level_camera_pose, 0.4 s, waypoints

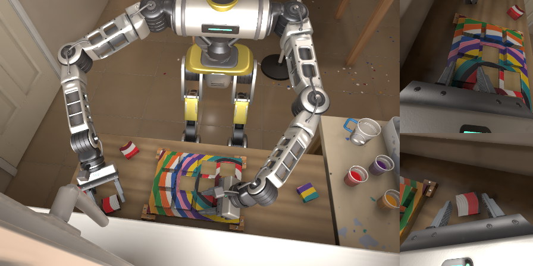R -295 817 268, 27 71 -65, -92 0 -39, 70. L 4 804 263, -70 70 9, 13 0 99, 49. Base. Camera 1643, -1 84 54, 100 2 0
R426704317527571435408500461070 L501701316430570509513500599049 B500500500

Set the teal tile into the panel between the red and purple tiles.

R426705317527571435408500461070 L501702316430571509513500599039
